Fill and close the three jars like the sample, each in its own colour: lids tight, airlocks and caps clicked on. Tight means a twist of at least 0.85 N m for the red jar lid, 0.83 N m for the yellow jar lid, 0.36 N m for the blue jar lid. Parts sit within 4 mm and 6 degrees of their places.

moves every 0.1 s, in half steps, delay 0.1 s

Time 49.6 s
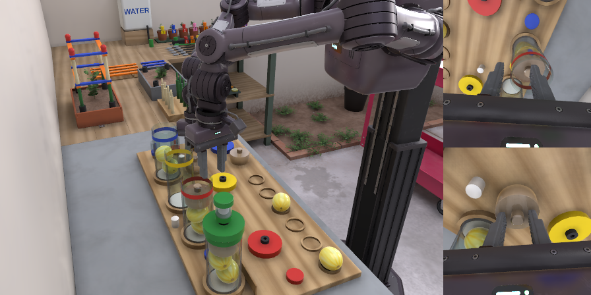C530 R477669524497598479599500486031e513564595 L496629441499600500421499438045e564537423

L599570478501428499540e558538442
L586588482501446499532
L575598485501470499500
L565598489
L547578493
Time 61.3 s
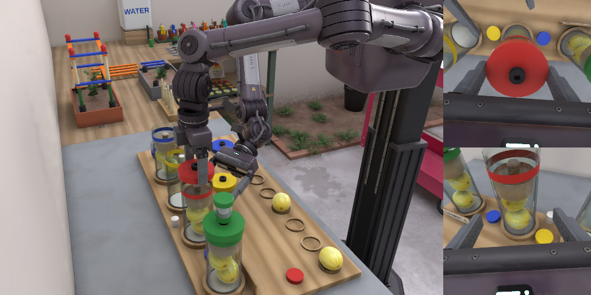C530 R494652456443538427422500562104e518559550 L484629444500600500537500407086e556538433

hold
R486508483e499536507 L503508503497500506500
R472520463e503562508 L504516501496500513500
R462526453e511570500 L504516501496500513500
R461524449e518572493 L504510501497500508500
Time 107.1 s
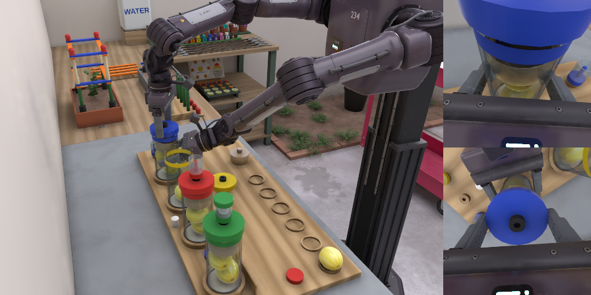C530 R456636513500600500481500402085e516552556 L451660513407538497497500600078e546578462

hold
R506498503
hold
hold
hold
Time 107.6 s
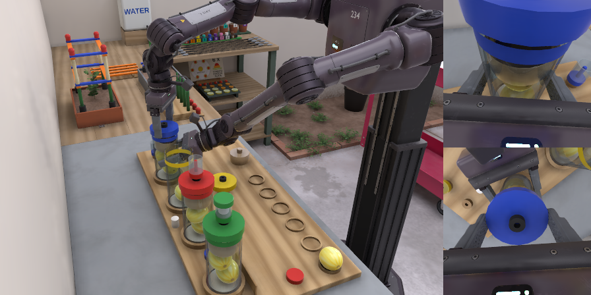C530 R456636513501600500476500403085e516552556 L451660513408538497497500600078e546578462

hold
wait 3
R507498501500500500510
hold
hold
hold
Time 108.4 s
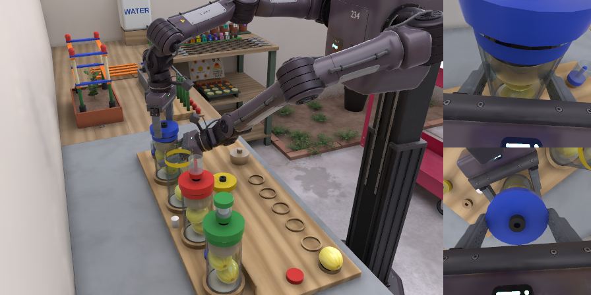C530 R456636513501600500476500403085e516552556 L451660513408538497497500600078e546578462

hold
R507498504
hold
R507500504500486500500
R507502504499464501500
R507502501499440501500
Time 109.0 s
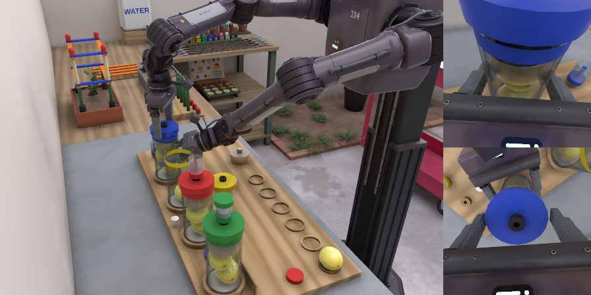C530 R456636513501600500484500401095e516552555 L451660513407538497497500600078e546578462

R506500503500418500500
R506498503500406500500
R507498501500404500500
R507498504500402500500
R506498503500402500500
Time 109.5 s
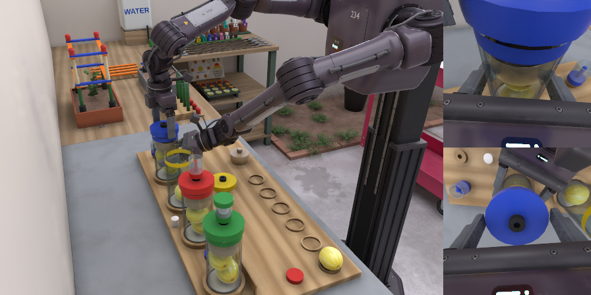C530 R456637513501600500561500421095e516549557 L451660513407538497497500600078e546578462

R506498503500404500500e504500487
R507498501500404500500e501510490
R507500501500402500500e500512492
R506500503500402500500e501510490
R506500503500402500500e500510492
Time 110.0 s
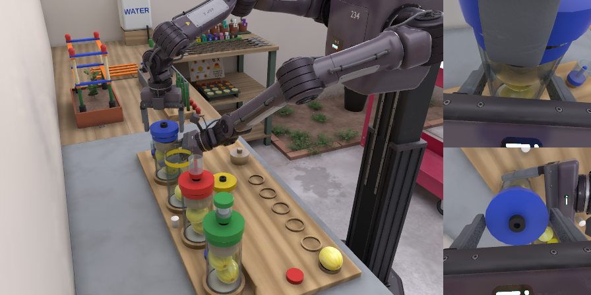C530 R456637513501600500600499502095e516547557 L451660513407538497497500600078e546578462

R506498503500402500500
R504498501500404500500e501510487
R504498501499404501500e503518489
R506500503500414500500
R506498503500432500500
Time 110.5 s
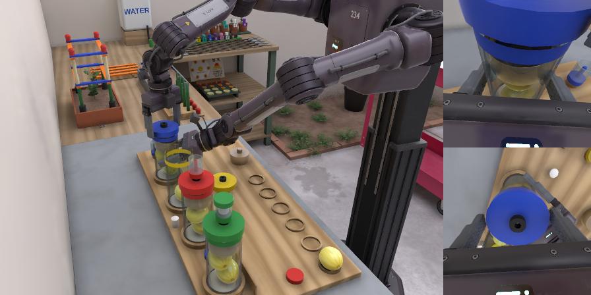C530 R456637513501600500560500580095e516547557 L451660513407538497497500600078e546578462

R506496500500458500500e500506492
R506498503501482501500
hold
R506500503500500500479
hold
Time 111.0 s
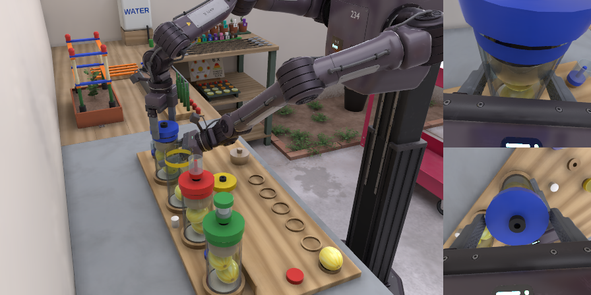C530 R456637513500600501536499593095e516546557 L451660513407538497497500600078e546578462

hold
hold
hold
hold
hold
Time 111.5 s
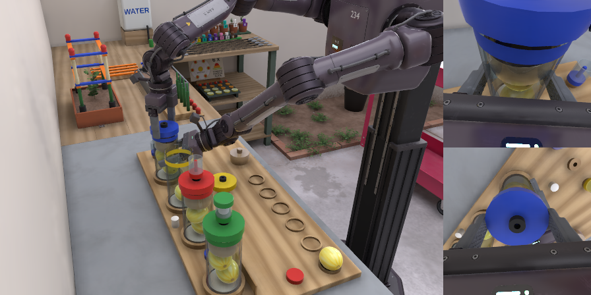C530 R456637513500600500536500593085e516546557 L451660513407538497497500600078e546578462

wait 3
R506496503
hold
hold
R506496503500522500500
R506496503500548500500
R506496503500570500500
R506496503499584501500
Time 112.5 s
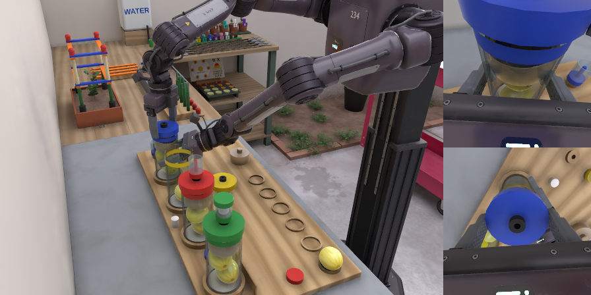C530 R456637513500600500552499586085e516547557 L451660513407538497497500600078e546578462

R506496503499590501500
R506496503500592500500
R504496501500594500500e504512482
R506496500501592501500
R507496501501592501500e500504489
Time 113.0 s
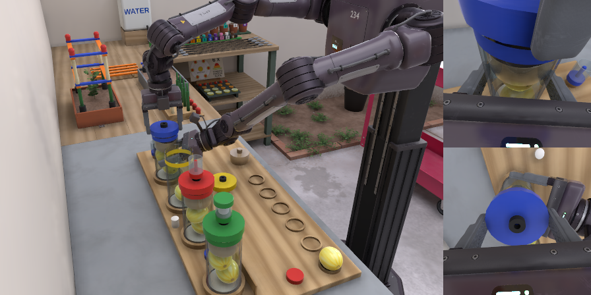C530 R456637513501600500598499518085e516551556 L451660513408538498497500600078e546578462

R506494503501592501500e501498490
R506494503500592500500
R506494503501590501500e503508486
R507494501501566501500
R506494503501542501500
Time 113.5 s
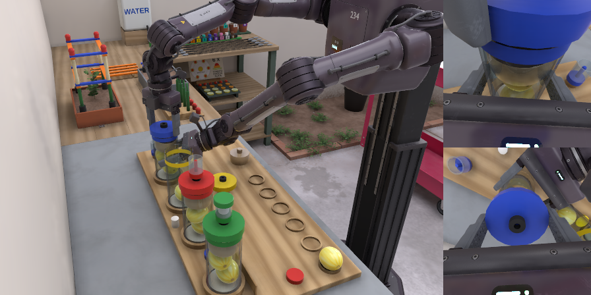C530 R456637513501600500577500437085e516552556 L451660513408538498497500600078e546578462

R506494503500532500500e500502489
R506494503500530500500
R506494503501530501500
R507494501501532501500
R506494503501532501500e501498490
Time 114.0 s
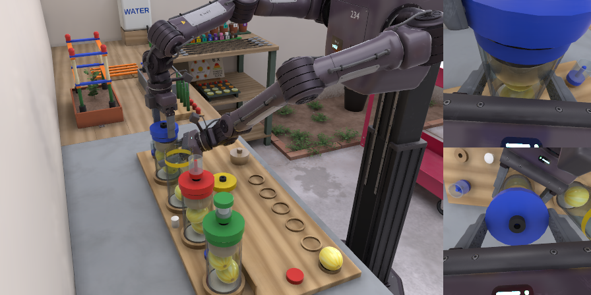C530 R456637513501600500553500415085e516552556 L451660513408538498498500600078e546578462

R506494503500530500500
R506494503500520500500
hold
hold
R506494503501500501500
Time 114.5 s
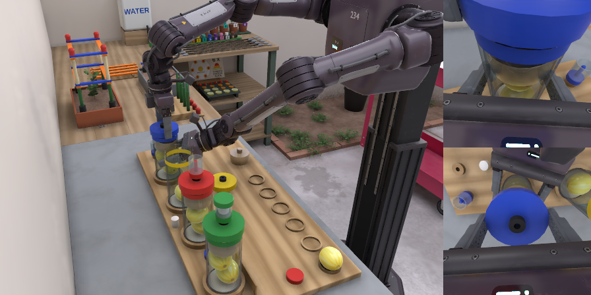C530 R456637513501600500537500407085e516551556 L451660513408538499499500600078e546578462

R506494503501496501512 L503498500500496503526
R506494503500496500500
hold
hold
hold
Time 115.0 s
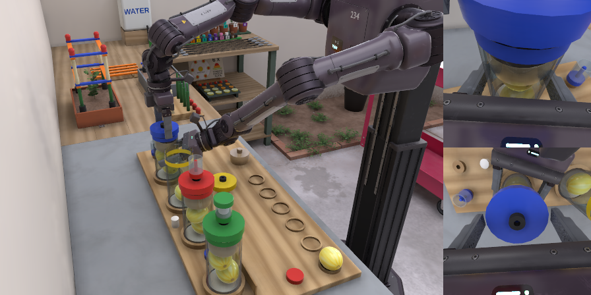C530 R456636513501600500538500408097e516551556 L452660513407537497497500600082e546579462

hold
L501496499500500500500
hold
hold
L503498497
hold
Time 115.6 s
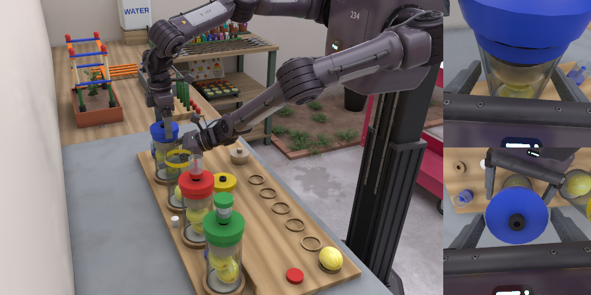C530 R456637513501600500539500408097e516551556 L452660514407537497497500600104e546579462

hold
hold
R507476504 L524488502
R504454510 L547480502
R496444533e498464518 L555476502
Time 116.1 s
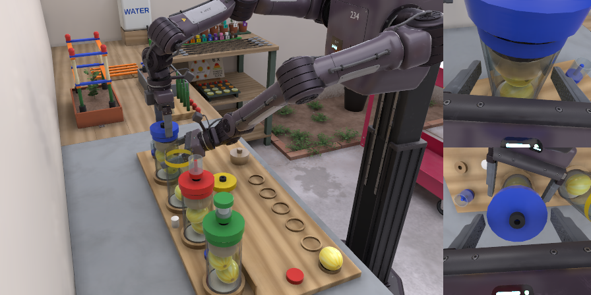C530 R456633514501600500539500408097e516550556 L455658514407538497497500600104e546578461

R488450562501498501460 L557476500
R476468592500494503460 L559476497500500500500
R468492604497486506460 L567480493500500492500
R470516595494474508500 L564492485502500470500
R474534576493464510460 L560502475502500451500
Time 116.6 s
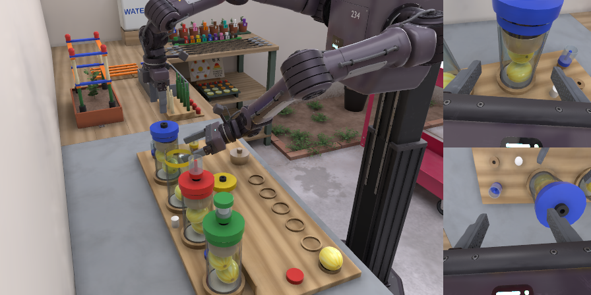C530 R449625534497600499546500411079e514541572 L471653513410543498497500600104e546571451

R480546556494458511500 L557504466502500439460
R487560538493456513500 L553506459502500436460e533546465
R491570528489456511500 L550510459502500434460e506514497
R491578523486456511500 L555512456505492434500e490490513
R494590514486454511500e497562523 L568510441506476435500e489484511
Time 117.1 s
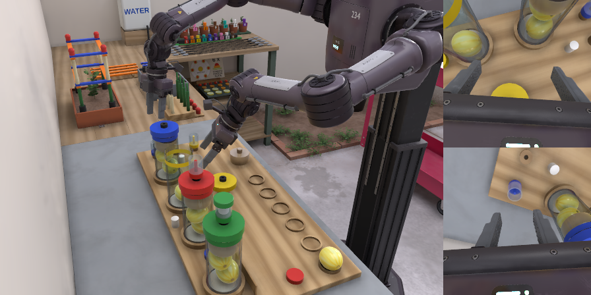C530 R444642547490599487578500437046e513546591 L485655503447584499498500600100e555580437

R500588506489458508500e496570510 L575510428507454448460e492472500
R503564500491472506500 L573510420506430472460e496458487
R503534497496486504500 L560512424501426490468e499458484
R504512499 L543518444500444497500e500470489
L526518466499466499500e497486500
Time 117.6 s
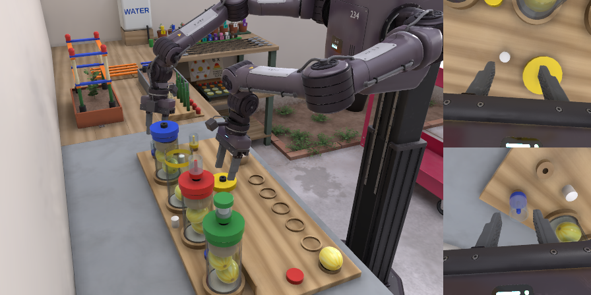C530 R443660548489597476592500460046e513558595 L502658485477597487449499586064e554571434

R503498500500500500500 L511508486499484499500
hold
L503498500500500500500
hold
hold
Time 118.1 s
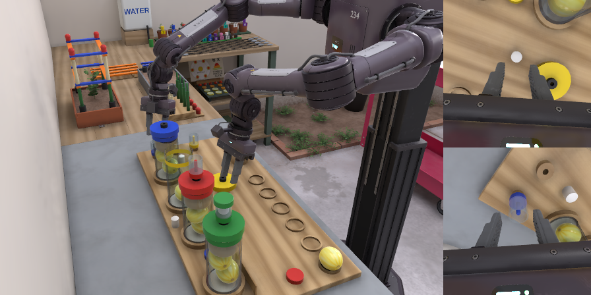C530 R443660548489597476592500460046e513559595 L504660482480597484440500580032e554569433

hold
L501500499
hold
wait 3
R503496497
hold
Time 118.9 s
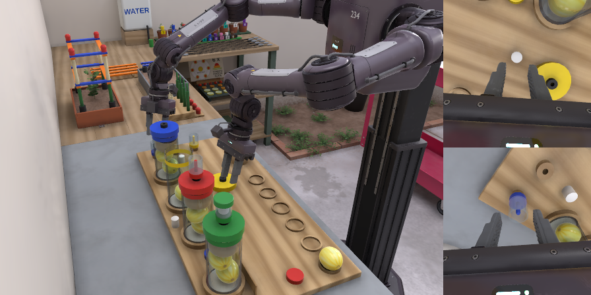C530 R443660548489597476592500460046e513558595 L504660482480597484440500580032e554569433

hold
hold
L499518496e496500507
L496538493e493496510
L493546490e494506511
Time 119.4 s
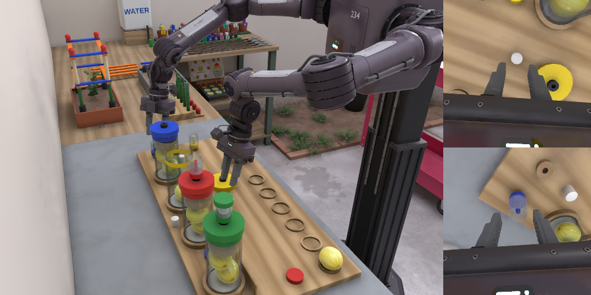C530 R443659548489597476592500460046e513558594 L504662482480597484440500580032e554569434

L492546489
L494538491
R504498499 L499524496
L500510497
hold
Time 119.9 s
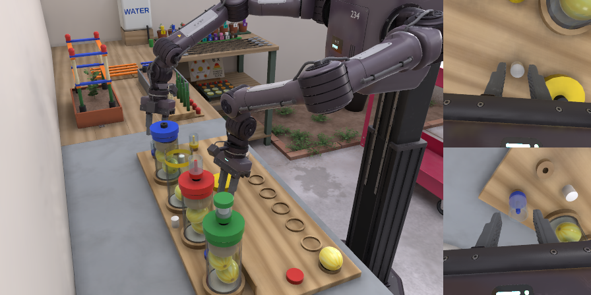C530 R443660548489597476592500460046e513558594 L501673480480597484440500580032e553572436

hold
L503498500500500500483
hold
hold
hold
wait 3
